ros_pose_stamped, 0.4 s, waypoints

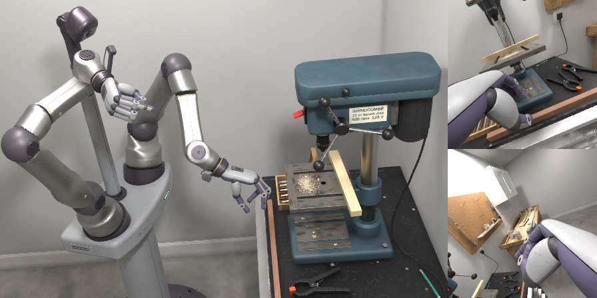R 306 -209 572, 88 12 -45, 17 -98 5, 0, tips 24 49 88, 22 51 137, 5 36 99, -11 31 89. L 530 -78 154, 28 -20 -94, -92 -34 -20, 37, tips 17 -29 137, 25 -82 138, 6 -83 138, -11 -41 119. Camera 991 -1386 1330, -31 76 -56, 95 31 -11
right_pose: {position: {x: 0.3064, y: -0.2093, z: 0.5718}, orientation: {x: -0.849, y: -0.085, z: -0.522, w: 0.021}}
right_gripper: {position: 0.0000}
right_thumb: {thumb_x: 0.0238, thumb_y: 0.0485, thumb_z: 0.0882}
right_index: {index_x: 0.0224, index_y: 0.0514, index_z: 0.1368}
right_middle: {middle_x: 0.0055, middle_y: 0.0364, middle_z: 0.0986}
right_ring: {ring_x: -0.0109, ring_y: 0.0312, ring_z: 0.0885}
left_pose: {position: {x: 0.5300, y: -0.0777, z: 0.1543}, orientation: {x: 0.798, y: -0.577, z: 0.174, w: 0.001}}
left_gripper: {position: 0.0370}
left_thumb: {thumb_x: 0.0167, thumb_y: -0.0286, thumb_z: 0.1372}
left_index: {index_x: 0.0252, index_y: -0.0817, index_z: 0.1379}
left_middle: {middle_x: 0.0055, middle_y: -0.0826, middle_z: 0.1378}
left_ring: {ring_x: -0.0111, ring_y: -0.0406, ring_z: 0.1185}

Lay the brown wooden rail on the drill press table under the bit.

right_pose: {position: {x: 0.3065, y: -0.2092, z: 0.5718}, orientation: {x: -0.849, y: -0.085, z: -0.522, w: 0.021}}
right_thumb: {thumb_x: 0.0234, thumb_y: 0.0483, thumb_z: 0.0881}
right_index: {index_x: 0.0229, index_y: 0.0513, index_z: 0.1368}
right_middle: {middle_x: 0.0055, middle_y: 0.0361, middle_z: 0.0991}
right_ring: {ring_x: -0.0111, ring_y: 0.0311, ring_z: 0.0884}
left_pose: {position: {x: 0.5832, y: -0.0944, z: 0.0276}, orientation: {x: 0.791, y: -0.594, z: 0.139, w: -0.032}}
left_thumb: {thumb_x: 0.0166, thumb_y: -0.0287, thumb_z: 0.1372}
left_index: {index_x: 0.0256, index_y: -0.0815, index_z: 0.1379}
left_middle: {middle_x: 0.0055, middle_y: -0.0824, middle_z: 0.1377}
left_ring: {ring_x: -0.0107, ring_y: -0.0402, ring_z: 0.1182}
